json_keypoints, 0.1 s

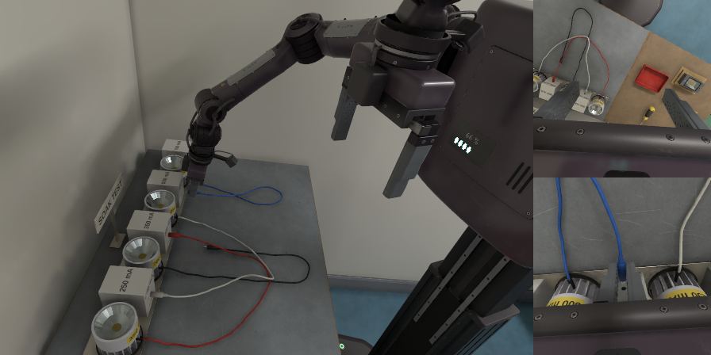R 423 -537 51, 15 -6 -99, 35 94 0, 10. L 303 -48 503, 0 0 -100, 0 100 0, 110. Base. Camera 564 217 719, -35 -71 -61, -93 35 13
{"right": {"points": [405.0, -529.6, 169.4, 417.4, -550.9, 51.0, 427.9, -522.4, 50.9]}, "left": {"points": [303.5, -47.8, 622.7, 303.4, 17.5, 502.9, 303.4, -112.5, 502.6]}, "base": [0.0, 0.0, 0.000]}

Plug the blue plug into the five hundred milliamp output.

{"right": {"points": [408.3, -531.5, 169.2, 422.2, -548.0, 50.7, 429.3, -528.9, 50.6]}, "left": {"points": [304.4, -48.1, 622.5, 304.1, 17.2, 502.7, 304.1, -112.8, 502.4]}, "base": [0.0, 0.1, 0.000]}
